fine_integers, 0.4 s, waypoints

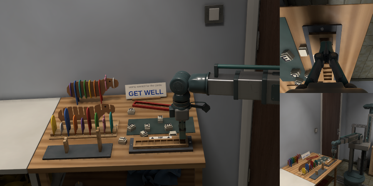R 612 -217 53, 0 0 -100, 7 100 0, 0. Camera 765 1056 891, 0 -89 -45, -100 4 -7
61233,-21656,5315,-1167,-31347,26,0

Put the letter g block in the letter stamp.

62615,-23641,6769,-3031,-31222,23,3879
